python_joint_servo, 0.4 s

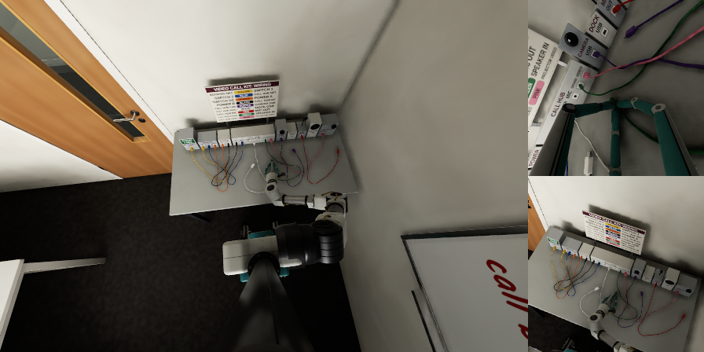R joints 29 35 -90 91 -34 -68 -69, 574 -135 12, 86 -12 -50, -49 7 -87, 7, tips 0 -10 199, 10 3 199, -9 3 199. Torso joints 485. Base. Camera 30 -14 1204, 36 -4 -93, -13 -99 0
arm.servo_j([0.501, 0.609, -1.564, 1.591, -0.588, -1.186, -1.196])
arm.gripper.move(0.007)
arm.move_thumb(0.000, -0.010, 0.199)
arm.move_index(0.010, 0.003, 0.199)
arm.move_middle(-0.009, 0.003, 0.199)
torso.move(0.485)
base.move(0.000, 0.000, 0.000)

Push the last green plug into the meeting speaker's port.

arm.servo_j([0.501, 0.608, -1.565, 1.588, -0.587, -1.185, -1.195])
arm.gripper.move(0.003)
arm.move_index(0.007, 0.005, 0.198)
arm.move_middle(-0.006, 0.003, 0.199)
